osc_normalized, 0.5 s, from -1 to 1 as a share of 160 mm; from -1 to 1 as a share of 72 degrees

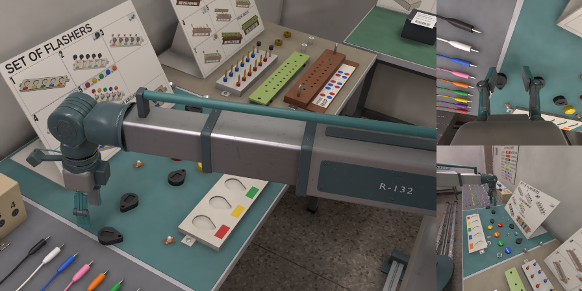R 729 183 45, 0 0 -100, 38 -92 0, 50. Camera 213 649 771, 35 -69 -63, -86 -50 6

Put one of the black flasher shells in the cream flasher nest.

[-0.150, 0.026, -0.021, 0.000, 0.000, -0.013, -0.04]
